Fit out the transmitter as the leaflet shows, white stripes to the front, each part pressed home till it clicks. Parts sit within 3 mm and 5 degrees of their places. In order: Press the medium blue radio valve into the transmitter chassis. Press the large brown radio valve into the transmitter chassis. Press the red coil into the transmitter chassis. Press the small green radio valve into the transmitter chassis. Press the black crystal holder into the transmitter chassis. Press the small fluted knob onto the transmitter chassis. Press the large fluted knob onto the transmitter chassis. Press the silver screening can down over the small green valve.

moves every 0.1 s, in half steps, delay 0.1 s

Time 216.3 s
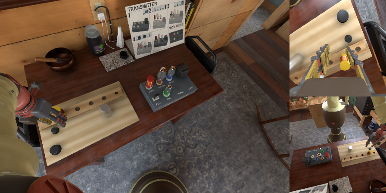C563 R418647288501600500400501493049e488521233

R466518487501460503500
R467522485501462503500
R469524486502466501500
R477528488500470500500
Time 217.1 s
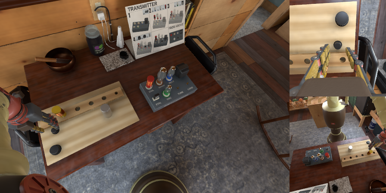C563 R407656284500600500412500453049e481533232

R502500496
hold
hold
hold
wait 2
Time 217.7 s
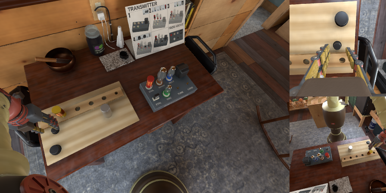C563 R407657284500600500412500453049e480533232

R504498497
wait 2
R503500499
hold
R503510499
R505526498
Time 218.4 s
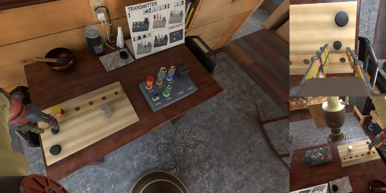C563 R407657284500600500412500453049e481533232

R506540497
R504544497
R501538498
R503528499
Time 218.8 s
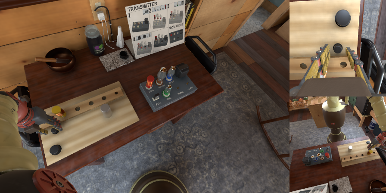C563 R408665284500600499412500453049e480537233

R503514499
R503504499
hold
R504500497500500500460
R504500497500500500460
R502500496500500500460
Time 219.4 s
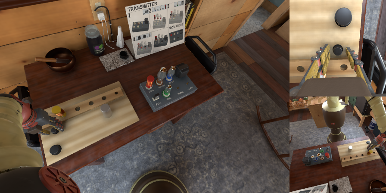C563 R408668284500600500412500453049e479540234

hold
hold
R503500499502500501460
R503500499502500501463
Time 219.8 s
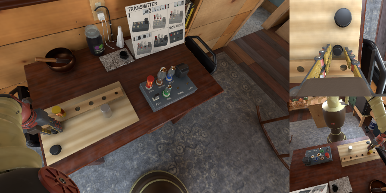C563 R408668284500600500412500453037e479540233

hold
hold
hold
hold
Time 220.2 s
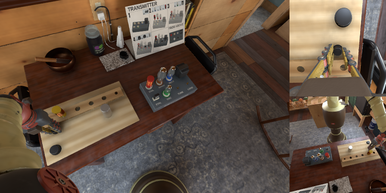C563 R408668284500600500412500453025e479540233

hold
hold
hold
R503472499
R506444501500502500500
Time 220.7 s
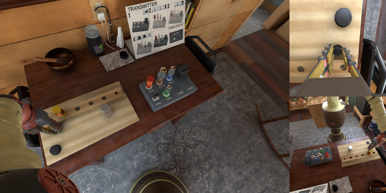C563 R408668284500600500412500453025e479540233

R517412507500512500500
R534406509498524499500
R544414514498532499500
R552434518498538499500
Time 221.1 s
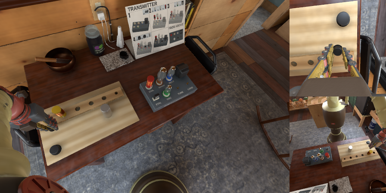C563 R411653285499600500408500460025e483528232

R553458519499540497500
R553466519501540498500
R553474519501540498500
R553476519500540500500
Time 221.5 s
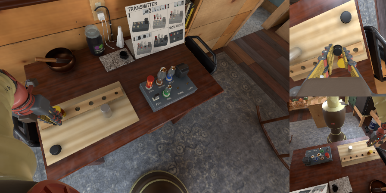C563 R421642289500600500401500486025e490518233

R553480519500540500500
R553484519500540500500
R554488517500540500500
R553490519498538499500
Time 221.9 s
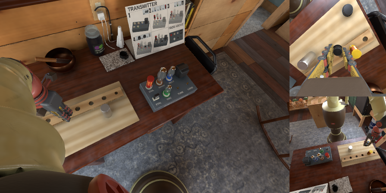C563 R431638294499600500401499515025e497512234

R553490519501538498500
R553492519501540498500
R554492517500540500500
R553492519500540500500
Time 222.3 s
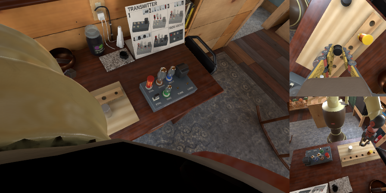C563 R441636298500600500409500542025e503508235

R553492519500540500500
R553492519501540498500
R554492517499540497500
R553492519501540498500
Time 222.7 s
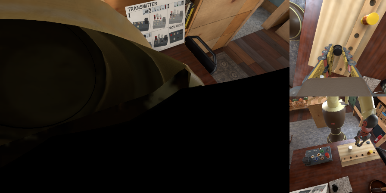C563 R452635302499600500424500566025e508505237

R552492518500540500500
R553494519500538500500
R553492519500538500500
R553492519501540498500
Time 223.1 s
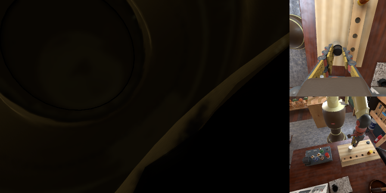C563 R462633306500600500446500584025e514503239

R552492516501540498500
R554494517500540500500
R553492519500540500500
R553492519500540500500
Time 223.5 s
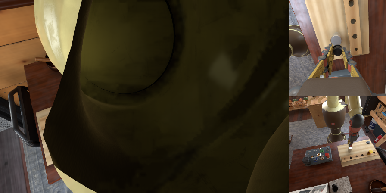C563 R472631311500600500471500596025e519500240

R553492519501540498500
R553492519501540498500
R553492519500540500500
R553492519500538500500
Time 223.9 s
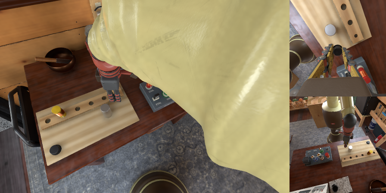C563 R483630315500600500500500600025e525499241

R553494519500538500500
R552494518501540498500
R554492517501540498500
R552492516500540500500
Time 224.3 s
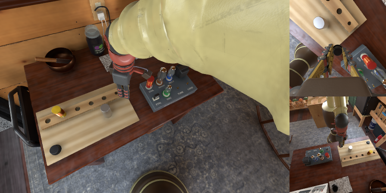C563 R493628319500600500527500596025e530497243

R553492519500540500500
R550494517500538500500
R535496511501524498500
R514498503
